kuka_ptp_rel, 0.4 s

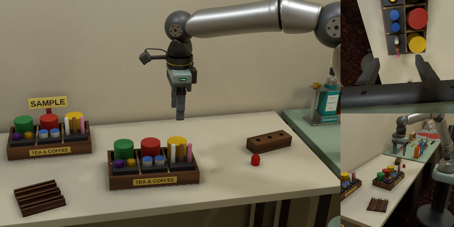R joints 53 24 20 81 -8 77 -28, 463 -336 1038, 0 0 -100, -8 -100 0, 67. Torso joints 420. Camera 745 754 1573, -21 -87 -44, -97 23 2

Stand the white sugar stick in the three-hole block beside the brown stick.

PTP_REL {A1 1.91, A2 -1.24, A3 1.98, A4 -1.64, A5 -0.13, A6 3.18, A7 -0.30}
GRIP(89.8)
